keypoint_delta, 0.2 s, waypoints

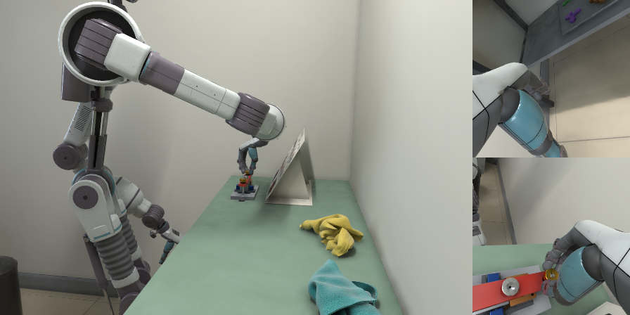R 57 410 1765, -2 100 0, -65 -1 76, 17, tips 22 40 152, 35 76 154, 9 79 154. L -274 836 1729, -9 99 14, -98 -6 -19, 119, tips 22 14 152, 30 -130 154, 6 -130 154. Camera 1281, 0 20 98, 100 0 0

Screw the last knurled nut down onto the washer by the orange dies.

R501501498485499512516499496t504542480i495479492m498478489 L501500500t500500500
